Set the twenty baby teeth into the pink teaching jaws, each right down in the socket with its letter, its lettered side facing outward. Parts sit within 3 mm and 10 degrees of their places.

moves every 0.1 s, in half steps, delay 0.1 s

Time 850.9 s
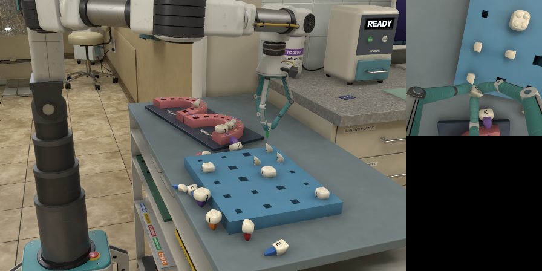C521 R547600534500600499400500491012t500489699i511507699m489507699e489518467

R442500633500392500500i485493494
R442498633501390502500
R443498635501390502500
R443498635500390500500
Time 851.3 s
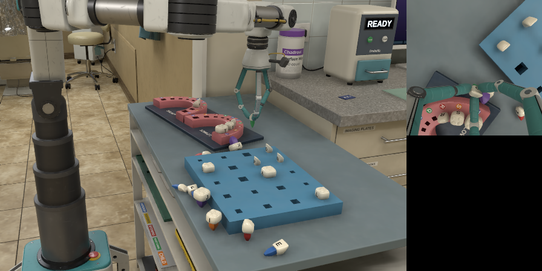C521 R538600558500600499428500431012t500489699i511507699m489507699e496519483

R444502632500392500500e527500597
R446508624500398500500
R459522597500420500500
R471536564502448499500t500510497m516491493
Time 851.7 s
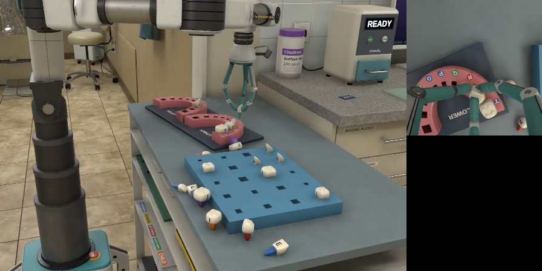C521 R530601578500600499478499402012t500489699i511507699m489507699e500519498

R483534532502472499500
hold
hold
hold
